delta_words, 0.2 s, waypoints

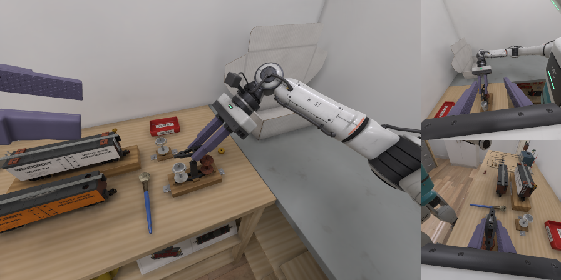R -41 321 312, -70 66 -28, -37 1 93, 27. L -155 89 157, 80 40 45, 48 5 -88, 72. Base. Camera 452, 0 67 75, 100 0 0

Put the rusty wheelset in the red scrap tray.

R right 37 up 17 away 15 tipaway 0 close 27 L right 20 down 21 away 45 tipnear 2 ccw 2 tipleft 2 close 12 B500500500
